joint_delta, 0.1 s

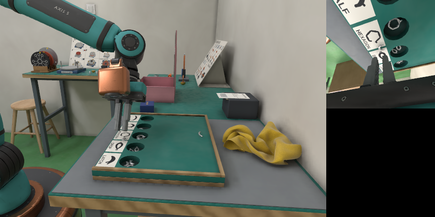R joints -21 -7 122 -30 71 108, 549 75 65, 12 -46 -88, 97 24 0, 10. Camera 870 -389 303, -37 87 -32, 92 40 1

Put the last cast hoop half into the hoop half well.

R500503500501500505501
